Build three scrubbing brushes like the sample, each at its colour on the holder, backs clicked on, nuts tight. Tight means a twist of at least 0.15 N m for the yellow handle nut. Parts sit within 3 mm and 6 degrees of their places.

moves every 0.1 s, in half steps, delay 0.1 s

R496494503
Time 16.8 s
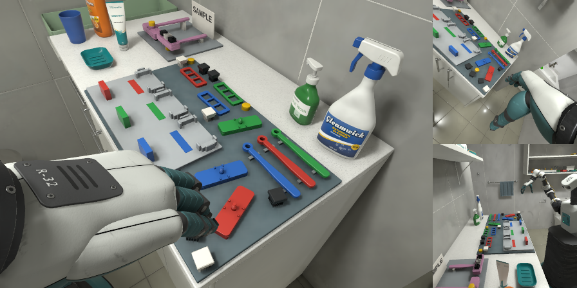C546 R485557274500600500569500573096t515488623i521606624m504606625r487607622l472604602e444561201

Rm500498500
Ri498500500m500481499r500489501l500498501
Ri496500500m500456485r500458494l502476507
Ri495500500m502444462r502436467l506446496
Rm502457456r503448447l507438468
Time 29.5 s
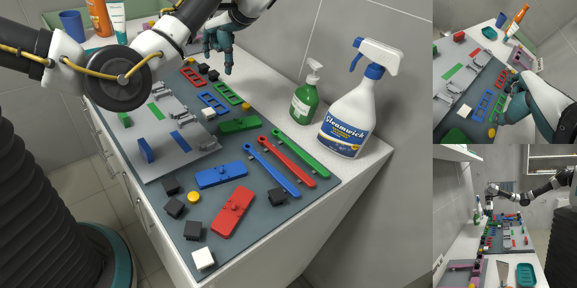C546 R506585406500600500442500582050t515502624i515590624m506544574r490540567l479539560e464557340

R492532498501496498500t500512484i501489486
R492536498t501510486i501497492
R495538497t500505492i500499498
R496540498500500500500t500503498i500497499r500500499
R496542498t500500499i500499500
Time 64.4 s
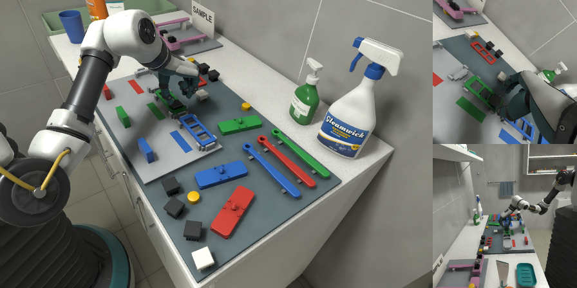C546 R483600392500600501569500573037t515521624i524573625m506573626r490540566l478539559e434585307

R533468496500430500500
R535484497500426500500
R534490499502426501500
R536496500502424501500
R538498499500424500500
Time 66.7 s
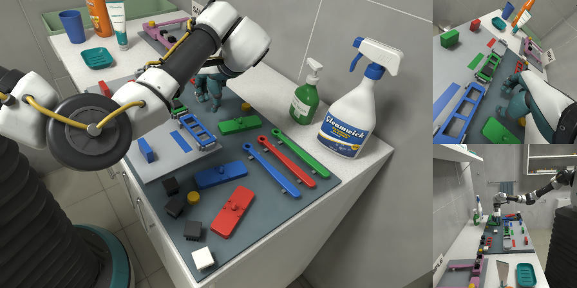C546 R502604390500600500449500586037t515521624i524573625m506573626r490540566l478539559e461562314

hold
R496496505500508500500
R494494508500520500500
R491494518500540500500
R489496526501556498500
R486498533500568500500
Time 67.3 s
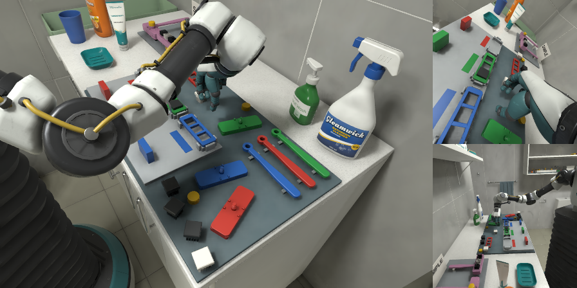C546 R502604392500600500462500593037t515521624i524573625m506573626r490540566l478539559e461563311

R486496538500574500500
R486496538500578500500
R486496538501578498500
R486498538498578499500
R488498539498578499500
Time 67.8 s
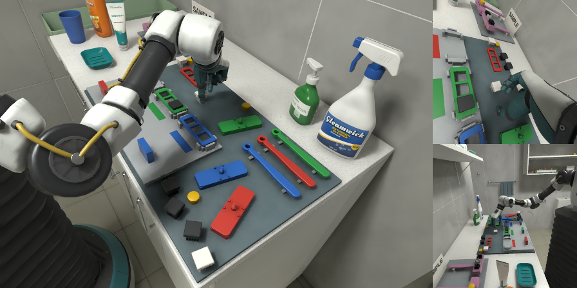C546 R499604401500600500526500597037t515521624i524573625m506573626r490540566l478539559e451573312

R489498537498574499500
R489498532498566499500
R490498524498548499500
R492498516498530499500
R495498506498514499500
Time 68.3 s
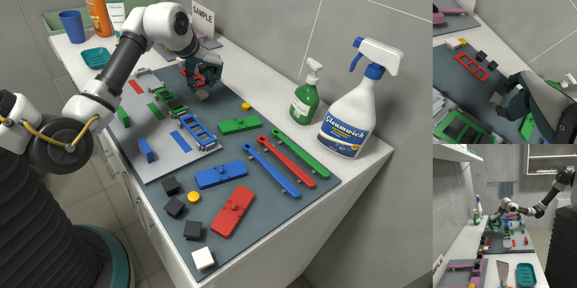C546 R497604409500600500576500565037t515521624i524573625m506573626r490540566l478539559e435584333

hold
hold
R498496499500500500500
hold
hold
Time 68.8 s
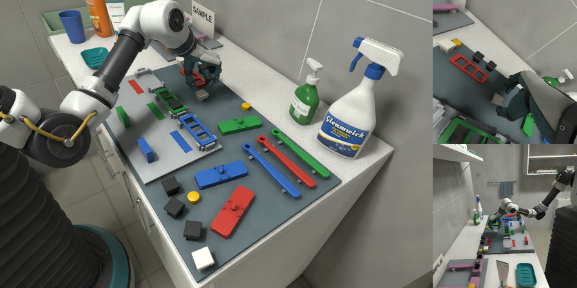C546 R496604410500600500580500560037t515521624i524573625m506573626r490540566l478539559e433585336

hold
R498504499
R499510497
R499520497
R498526499
R497524501
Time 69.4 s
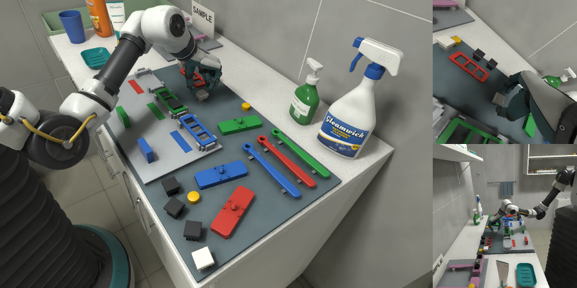C546 R497607410500600500580500560037t515521624i524573625m506573626r490540566l478539559e432585335

R496516500
R496506500
hold
R498498499
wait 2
Rt500511500i500488500m500488500
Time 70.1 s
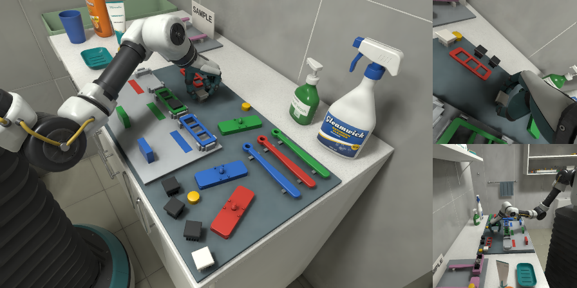C546 R497611410500600500580500560037t515521624i524573625m506573626r490540566l478539559e431586334

Rt500504499i500497499m500497499
Rt501515496i499492498m500492497r500501498l500501498
Rt500506499i499496499m500496499r500500499l501500500
Rt501517496i499488498m500489497r500500498l501500498
Rt503528490i498482495m499484494r500500497l501500498
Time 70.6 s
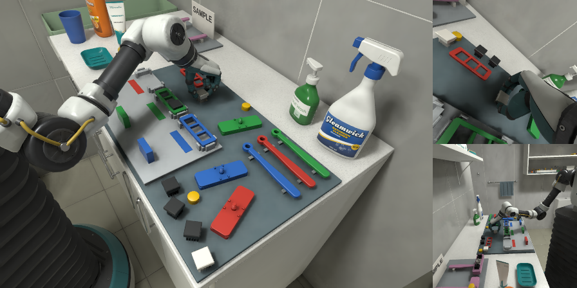C546 R497611410500600500580500560025t515527623i523567625m506567625r490541565l479539558e431586334

Rt503533487i498482494m499484493
Rt504533487r500500497l500500497
Rr500500497l500500498
Rl500500498
Rr500500497l500501498
